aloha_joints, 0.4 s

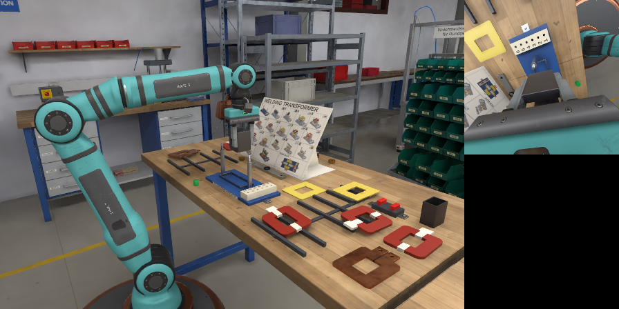R joints 31 -24 109 0 94 -97, 357 -181 187, 0 -1 -100, -91 41 0, 50. Base. Camera -483 -850 495, 72 62 -31, 64 -77 -3
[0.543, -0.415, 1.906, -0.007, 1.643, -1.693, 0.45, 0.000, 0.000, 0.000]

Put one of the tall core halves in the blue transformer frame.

[0.497, -0.408, 2.094, 0.005, 1.451, -1.771, 0.36, 0.000, 0.000, 0.000]
